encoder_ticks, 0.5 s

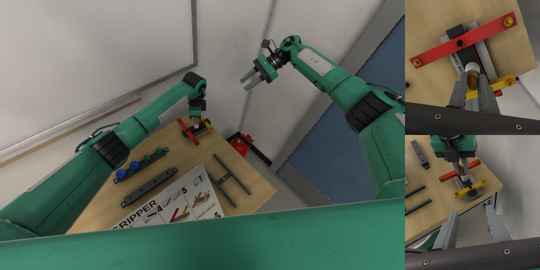R joints 67 36 -65 52 -61 84 -91, 727 -251 229, -11 76 -64, 99 15 1, 40. L joints 55 0 -60 58 -135 92 132, 667 -34 89, 0 0 -100, 99 -10 0, 16. Torso joints 802. Base. Camera 129 -9 742, 57 -6 -82, -10 -99 0
2805,2456,1307,2638,1354,3006,1017,40,2670,2047,1364,2711,511,3095,3547,16,802,0,0,2048

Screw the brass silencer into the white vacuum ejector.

2805,2456,1307,2637,1355,3007,1016,40,2722,2073,1250,2713,620,3044,2844,14,802,0,0,2048
